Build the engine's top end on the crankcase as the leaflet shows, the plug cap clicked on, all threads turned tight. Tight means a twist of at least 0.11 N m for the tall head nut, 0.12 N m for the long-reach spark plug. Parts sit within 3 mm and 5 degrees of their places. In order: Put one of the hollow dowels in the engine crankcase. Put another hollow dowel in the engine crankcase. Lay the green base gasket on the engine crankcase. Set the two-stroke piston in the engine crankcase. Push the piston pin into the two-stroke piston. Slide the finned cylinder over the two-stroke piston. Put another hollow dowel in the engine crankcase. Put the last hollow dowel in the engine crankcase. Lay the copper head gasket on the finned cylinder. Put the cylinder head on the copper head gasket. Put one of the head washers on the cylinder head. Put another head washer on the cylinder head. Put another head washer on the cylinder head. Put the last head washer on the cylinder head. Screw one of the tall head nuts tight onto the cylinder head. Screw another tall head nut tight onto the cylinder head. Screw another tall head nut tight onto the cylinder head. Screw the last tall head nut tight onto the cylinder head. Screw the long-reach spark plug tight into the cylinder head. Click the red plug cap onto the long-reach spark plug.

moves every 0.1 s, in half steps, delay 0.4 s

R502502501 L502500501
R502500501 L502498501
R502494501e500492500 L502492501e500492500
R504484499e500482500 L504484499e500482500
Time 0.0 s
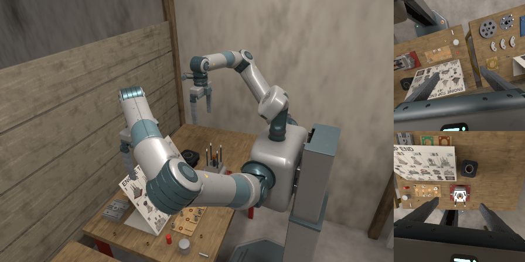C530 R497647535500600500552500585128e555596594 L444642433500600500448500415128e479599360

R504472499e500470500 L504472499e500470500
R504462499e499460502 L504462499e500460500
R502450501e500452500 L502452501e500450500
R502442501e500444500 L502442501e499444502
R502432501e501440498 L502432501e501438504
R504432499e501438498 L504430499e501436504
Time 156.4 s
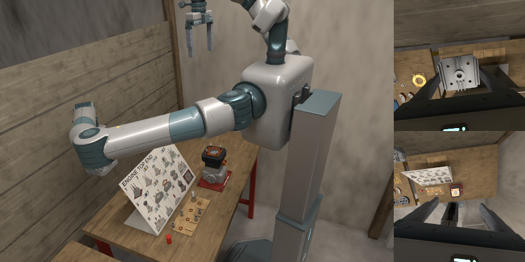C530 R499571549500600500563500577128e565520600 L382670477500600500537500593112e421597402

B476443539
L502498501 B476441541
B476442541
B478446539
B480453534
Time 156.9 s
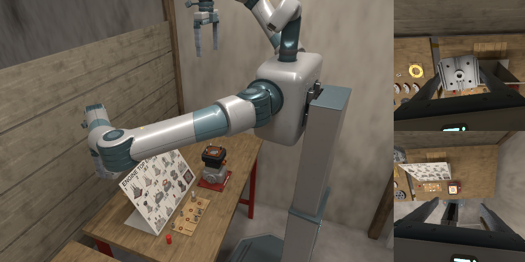C530 R509571551500600500557500582128e571520608 L398670470500600500529500596112e443597397

B484462527
B488473519
B494486510
hold
hold
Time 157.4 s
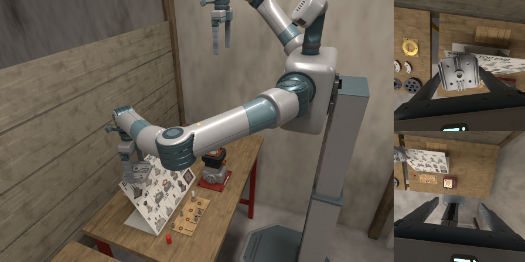C530 R526571557500600500544500590128e578520621 L427670461500600500515500599112e482597395

hold
hold
hold
hold
hold
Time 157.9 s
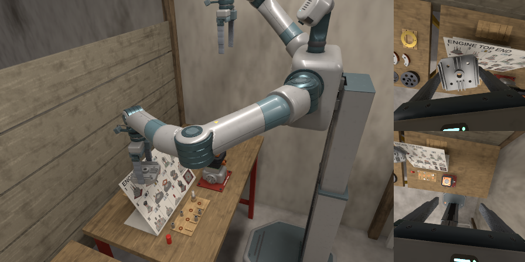C530 R529571559500600500541500591128e579520625 L434671459500600500512500599112e491597396

hold
hold
hold
hold
L516490511500502500500
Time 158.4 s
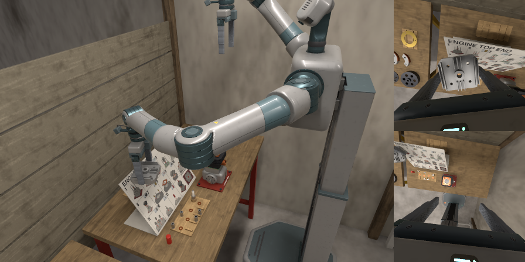C530 R529571559500600500541500591128e580520625 L434670459500600500512500599112e491597396

L531486523500504500500
L558492545500506500500
L582500565500508500500
L602508579500510500500
L614514588500512500500
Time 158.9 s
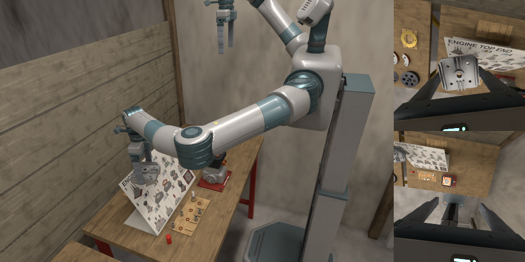C530 R529571559500600500541500591128e579520625 L435670459500600500512500599112e491597396

L620516592500512500500
L621518594501512498500e478512540
L621516594501512498500
L623516595501512498500
L623516595500512500500
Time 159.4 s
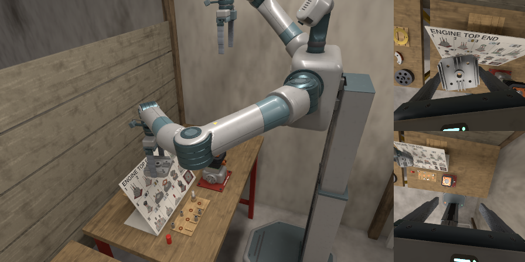C530 R529571559500600500541500591128e579520625 L446671469500600500516500599112e491599397

L623516593500512500500
L621518592500512500500
L621518592501512498500
L621518592501512498500e471528602
L621518592501512498500e474528613
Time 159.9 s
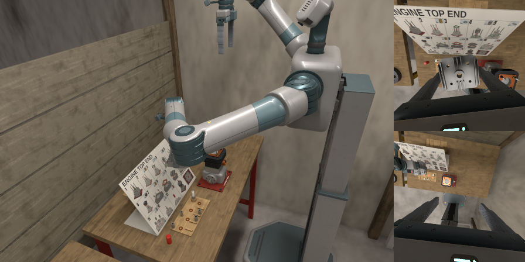C530 R529571559500600500541500591128e580520625 L471675489500600500525500597112e486602406

L621518592500514500500e477530625
L621518592500512500500e482534630
L618516591502512501500e488534632
L609516585502512501500e495532627
L586522564e501528600
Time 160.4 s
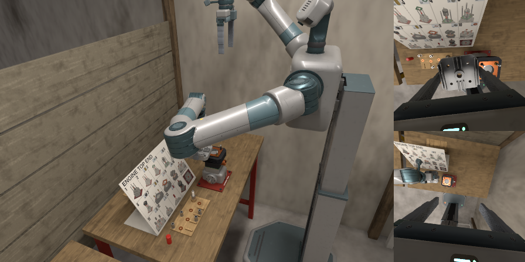C530 R529571559500600500541500591128e579520625 L493679507500600499532500595112e480607424

L558526544501506498500
L533522522501504498500
hold
hold
hold
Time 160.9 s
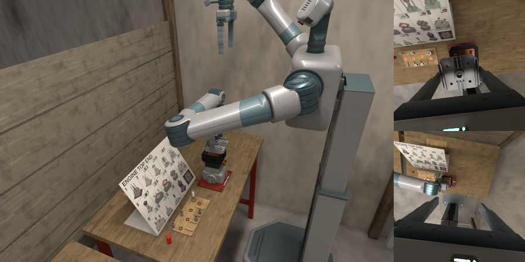C530 R529571559500600500541500591128e579520625 L514683524499600500540501592112e478614448

hold
L481496509
L462498518
L450500523
L453504520
